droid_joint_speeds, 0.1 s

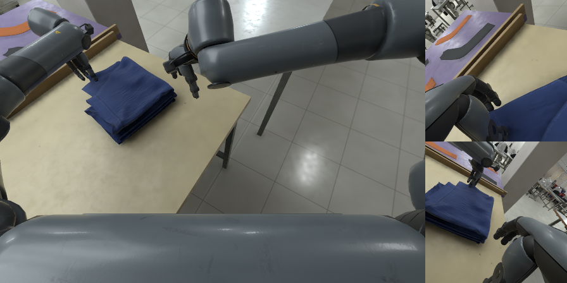R joints 90 49 -86 123 57 -59 70, 503 76 191, -1 0 -100, 82 57 0, 82, tips 16 -3 124, 28 95 125, 6 96 125, -17 96 121. L joints 53 59 -54 62 60 -70 62, 677 476 60, -18 -19 -97, -67 -70 26, 37, tips 17 -20 124, 26 -74 124, 6 -74 124, -15 -73 121. Torso joints 628. Base. Head 0 62. Camera 115 0 564, 47 0 -88, 0 -100 0

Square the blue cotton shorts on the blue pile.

[0.00, -0.01, 0.00, -0.01, 0.00, 0.00, 0.00, 0.14, 0.000, 0.000, 0.000, 0.000, 0.000, 0.000, 0.000, 0.000, 0.000, 0.000, 0.000, 0.000, -0.02, 0.02, 0.01, 0.05, 0.00, -0.01, 0.03, 0.69, 0.000, 0.041, 0.009, -0.001, 0.019, 0.000, 0.000, 0.028, 0.000, 0.000, 0.000, 0.000, 0.000, 0.000, 0.000, 0.00, 0.00, 0.00]
